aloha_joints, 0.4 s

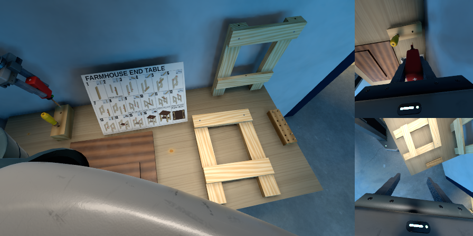R joints 112 69 -86 116 -71 108 -36, 466 -400 628, 0 1 -100, 100 -5 0, 94. L joints 76 91 -107 69 124 -60 -97, 395 755 277, 17 -27 -95, 88 47 3, 42. Torso joints 902. Base. Head 19 60. Camera 117 24 890, 47 16 -87, 32 -95 0
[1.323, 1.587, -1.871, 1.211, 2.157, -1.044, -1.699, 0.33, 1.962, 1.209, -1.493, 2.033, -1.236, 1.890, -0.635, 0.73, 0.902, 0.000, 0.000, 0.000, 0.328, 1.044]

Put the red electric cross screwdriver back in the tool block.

[1.344, 1.514, -2.037, 1.033, 2.338, -1.003, -1.862, 0.25, 1.958, 1.214, -1.495, 2.038, -1.240, 1.885, -0.636, 0.73, 0.905, 0.000, 0.000, 0.000, 0.328, 1.044]
